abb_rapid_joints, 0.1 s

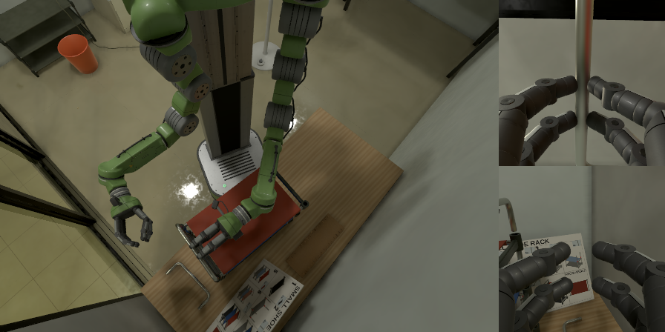R joints 68 -16 31 83 114 -89 35, 460 -486 388, 99 12 0, 12 -99 0, 18, tips 18 -17 147, 18 17 146, -18 17 146, -18 -17 147. L joints -34 18 21 58 93 -47 -66, 565 -321 437, 28 -96 0, 1 0 -100, 6, tips 19 11 146, 18 -11 146, -18 -10 146, -18 12 146. Torso joints 831. Base. Camera 663 -226 1303, -31 16 -94, 38 92 3
T_ROB_R: MoveAbsJ [67.8,-15.7,31.3,82.7,113.7,-88.9,34.8], vmax, fine, tool0;
T_ROB_R: g_MoveTo 18.0;
T_ROB_R: Set_thumb [18.4,-17.0,146.5];
T_ROB_R: Set_index [18.4,17.0,146.5];
T_ROB_R: Set_middle [-18.4,16.7,146.5];
T_ROB_R: Set_ring [-18.4,-16.7,146.6];
T_ROB_L: MoveAbsJ [-33.9,18.5,21.3,58.2,92.8,-46.7,-65.9], vmax, fine, tool0;
T_ROB_L: g_MoveTo 6.1;
T_ROB_L: Set_thumb [18.5,11.4,145.6];
T_ROB_L: Set_index [18.4,-10.7,145.6];
T_ROB_L: Set_middle [-18.4,-10.4,145.9];
T_ROB_L: Set_ring [-18.4,11.7,145.8];
Set_torso [830.8];
Set_base [0.0,0.0,0.0];

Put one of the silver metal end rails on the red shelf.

T_ROB_R: Set_index [18.4,16.9,146.5];
T_ROB_R: Set_middle [-18.4,16.6,146.5];
T_ROB_R: Set_ring [-18.4,-16.6,146.6];
T_ROB_L: MoveAbsJ [-34.0,18.9,20.1,57.7,94.1,-46.4,-67.9], vmax, fine, tool0;
T_ROB_L: g_MoveTo 0.0;
T_ROB_L: Set_thumb [18.5,-7.0,136.4];
T_ROB_L: Set_index [17.4,16.1,130.6];
T_ROB_L: Set_middle [-18.4,17.0,130.6];
T_ROB_L: Set_ring [-18.4,-16.2,130.8];
Set_base [-0.1,0.0,0.0];
